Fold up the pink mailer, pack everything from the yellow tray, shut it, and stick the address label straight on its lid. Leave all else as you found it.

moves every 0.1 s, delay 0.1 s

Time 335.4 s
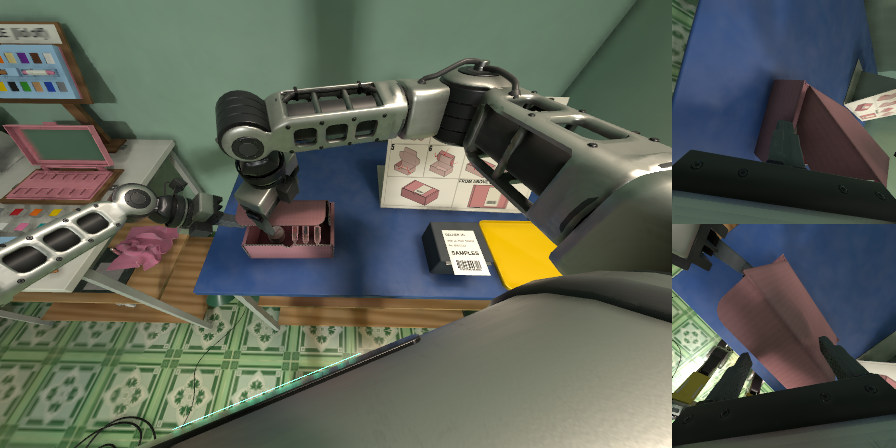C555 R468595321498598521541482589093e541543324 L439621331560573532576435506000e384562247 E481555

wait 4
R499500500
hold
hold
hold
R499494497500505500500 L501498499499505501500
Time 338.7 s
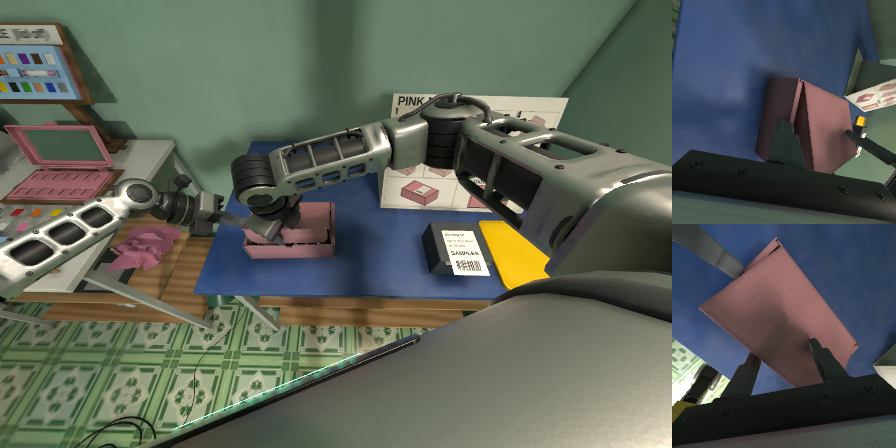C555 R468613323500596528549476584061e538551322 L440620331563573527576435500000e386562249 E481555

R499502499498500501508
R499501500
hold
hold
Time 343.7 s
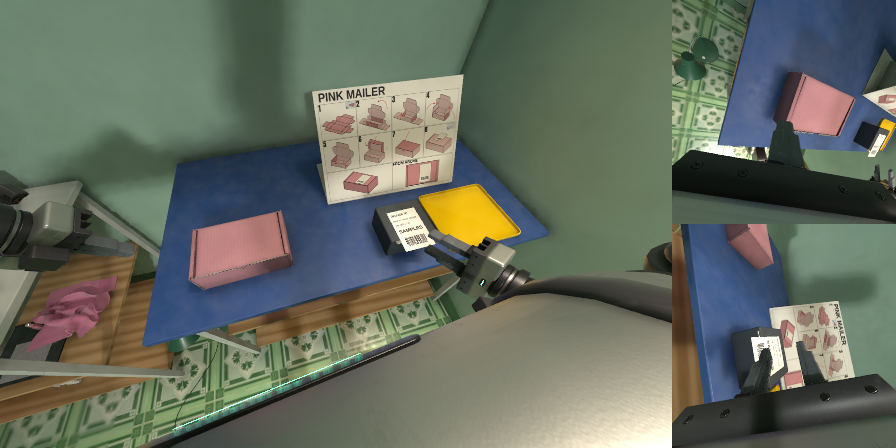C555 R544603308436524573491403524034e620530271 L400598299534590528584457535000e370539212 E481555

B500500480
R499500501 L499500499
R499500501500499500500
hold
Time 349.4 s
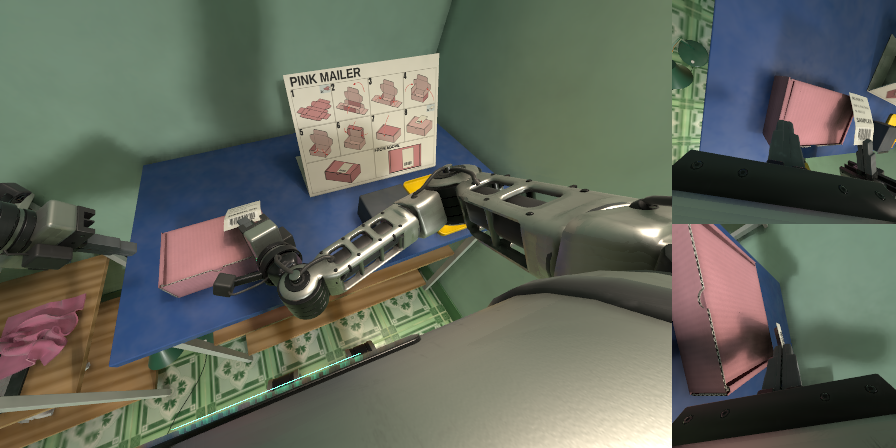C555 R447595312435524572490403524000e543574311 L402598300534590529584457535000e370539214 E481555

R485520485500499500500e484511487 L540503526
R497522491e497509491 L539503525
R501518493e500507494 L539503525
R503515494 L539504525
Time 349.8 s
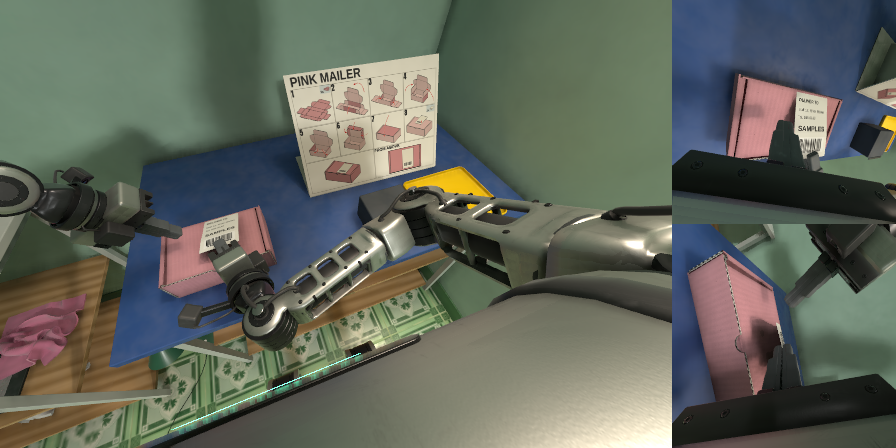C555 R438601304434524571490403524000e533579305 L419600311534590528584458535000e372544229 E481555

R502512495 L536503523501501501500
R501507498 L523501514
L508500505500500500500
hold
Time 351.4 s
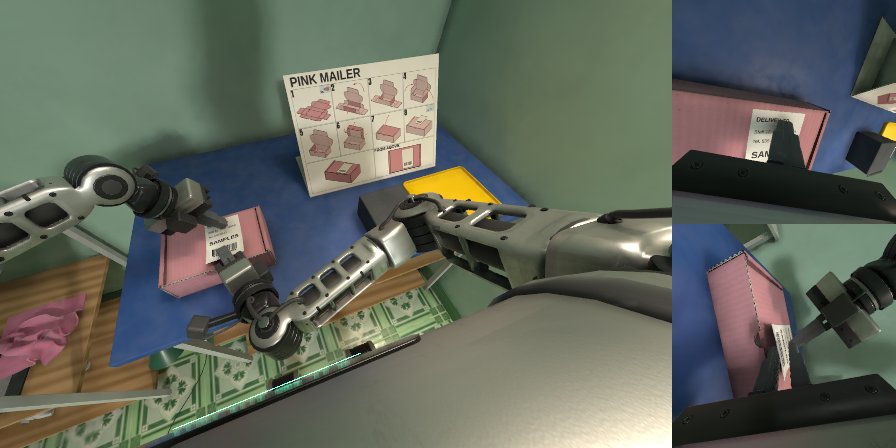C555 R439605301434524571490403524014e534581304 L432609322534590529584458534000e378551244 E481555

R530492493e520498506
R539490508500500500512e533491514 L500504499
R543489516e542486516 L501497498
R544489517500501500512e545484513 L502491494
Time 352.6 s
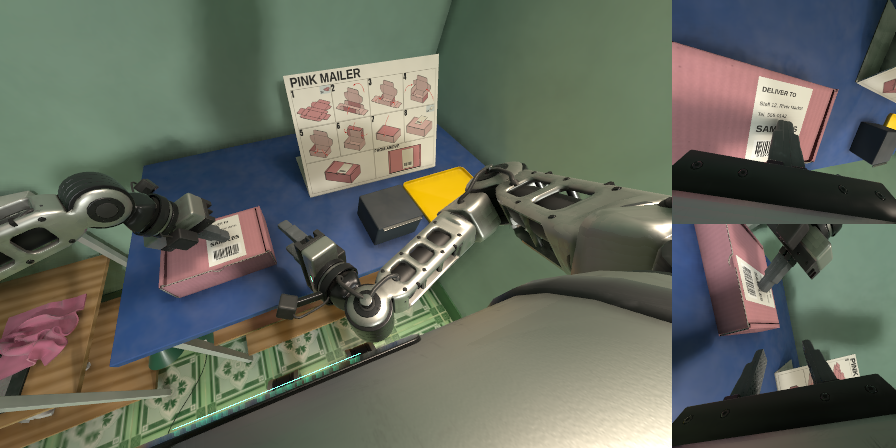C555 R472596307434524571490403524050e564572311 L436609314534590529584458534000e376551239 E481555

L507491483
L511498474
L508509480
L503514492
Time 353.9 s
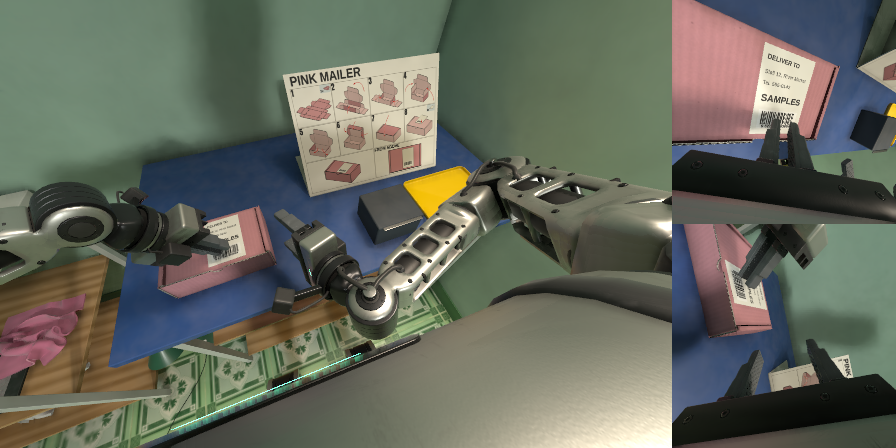C555 R472588306435525571490403524060e564569313 L437604303534590529584458534014e373547232 E481555

R500495500 L460478482499500502511
L458482482499500504500
L456486482499500505511
L455488482499500505500
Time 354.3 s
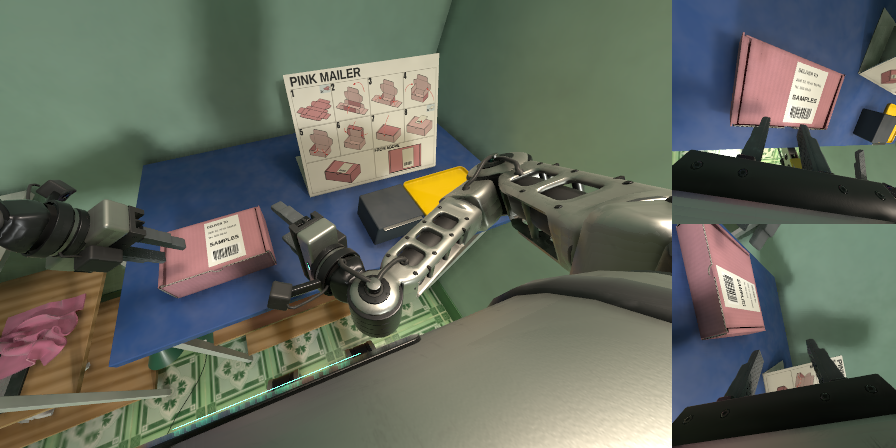C555 R472584307435525571490403524060e564568314 L420594296531591528585461535038e370539216 E481555

L455488482499499504511
L455487482500499505500
L458488483499500505500
L474493490499500503500
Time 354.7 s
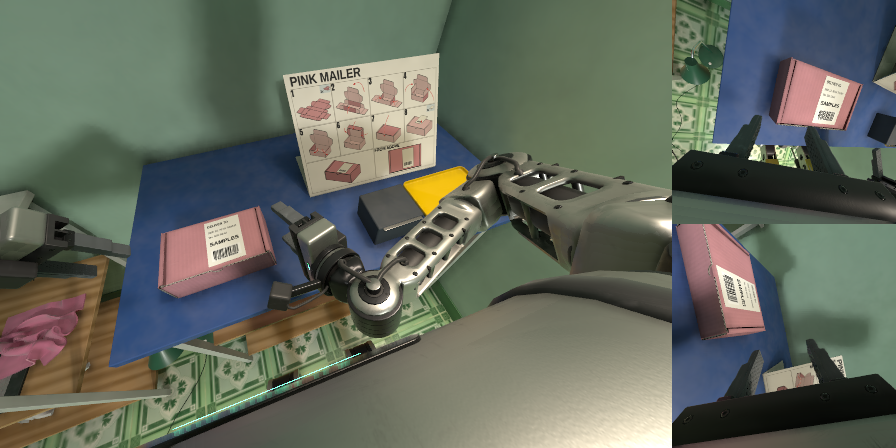C555 R472584306434524572490403524060e564568314 L401588288524593528587467535060e370534202 E481555

L491498497
hold
hold
hold
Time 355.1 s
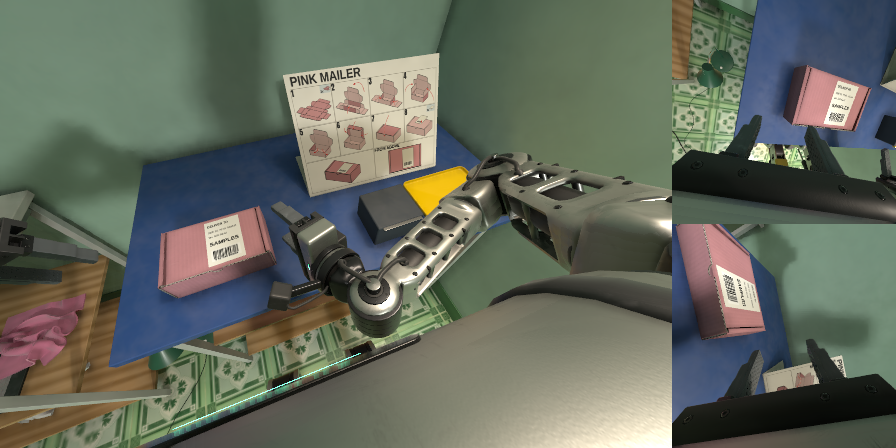C555 R472584306435524572490403524060e564568313 L394586285522594527588469536060e371532199 E481555

hold
hold
hold
hold
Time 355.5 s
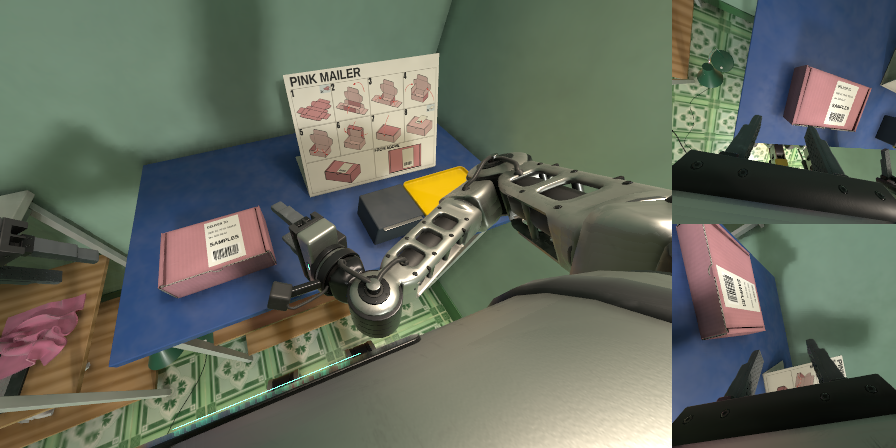C555 R472584306435524572490403524060e564568313 L394586285522594527588469536060e371532199 E481555

hold
hold
hold
hold
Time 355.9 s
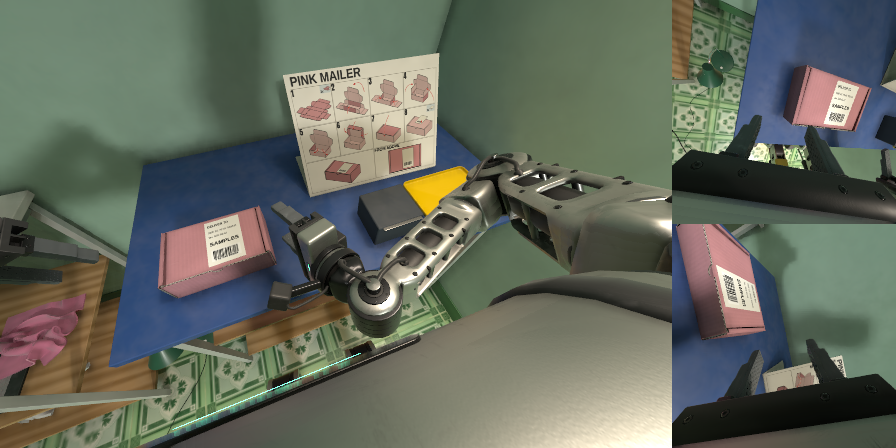C555 R472584306435524572490403524060e564568314 L394586285522594527588469536060e371532199 E481555

done
